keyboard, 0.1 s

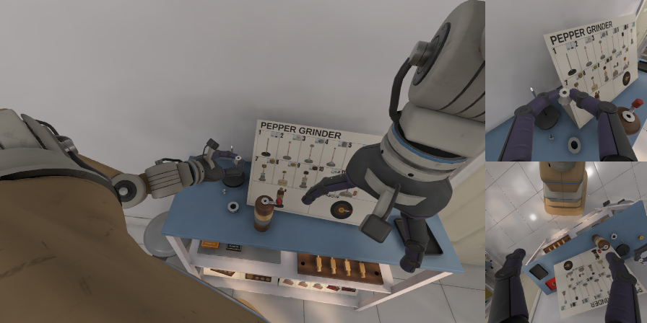R 158 307 141, 0 100 0, -75 0 66, 126, tips 0 -74 146, 0 74 147. L -13 498 436, 65 43 62, 69 0 -72, 11, tips 0 12 146, 0 -16 146. Base. Head 41 49. Camera 713, 0 76 65, 100 0 0

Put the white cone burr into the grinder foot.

R> d1 L> x11 B -3 4 0.0
